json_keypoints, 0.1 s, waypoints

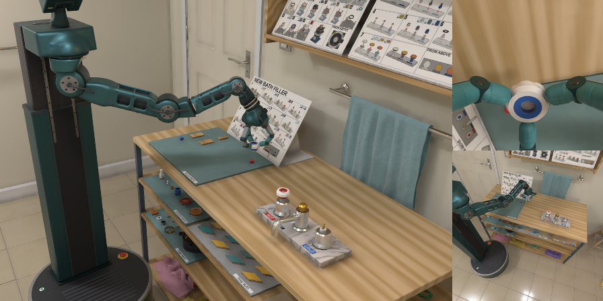R 441 535 150, 0 0 -100, -75 -66 0, 39, tips 0 -28 137, 24 14 137, -24 14 136. Base. Camera 1666 -570 899, -71 56 -42, 62 79 1
{"arm": {"points": [441.1, 534.6, 269.6, 462.9, 554.5, 149.5, 418.8, 515.3, 149.6], "thumb": [0.0, -27.7, 136.8], "index": [24.4, 14.1, 136.6], "middle": [-23.9, 13.8, 136.4]}, "base": [0.0, 0.0, 0.000]}

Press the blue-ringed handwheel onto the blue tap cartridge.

{"arm": {"points": [440.9, 534.8, 269.6, 457.6, 549.9, 149.6, 424.0, 520.0, 149.5], "thumb": [0.0, -9.2, 124.3], "index": [1.9, -0.9, 119.1], "middle": [-1.9, -0.2, 119.9]}, "base": [0.0, 0.0, -0.040]}
